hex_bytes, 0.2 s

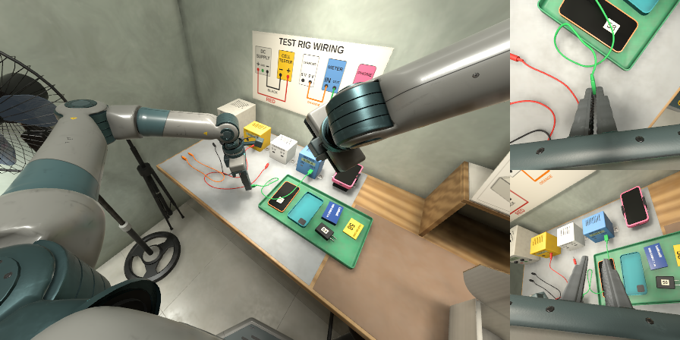R 170 314 400, 12 75 66, 50 53 -69, 25. L -27 540 476, 21 98 -1, 8 -2 -100, 6. Base. Head 23 44. Camera 1444, 0 69 72, 100 0 0

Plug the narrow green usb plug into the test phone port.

800800800800800800CD3889813781713827429FFF800800800800800
